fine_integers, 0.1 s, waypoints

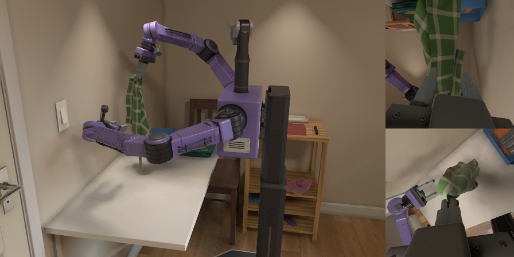R 518 -14 1261, 29 17 -94, -39 -88 -28, 2. L 577 107 1052, -10 -98 -18, 97 -14 21, 44. Base. Camera -71 1509 1526, 21 -93 -31, -98 -22 0
51813,-1382,126054,-28168,6322,-3676,234,57686,10700,105228,15231,11006,-10386,4387,0,0,0

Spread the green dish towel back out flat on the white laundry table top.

51723,-2033,126080,-28515,1759,-3074,0,57671,10679,105231,15229,11034,-10382,4387,-3,0,-5
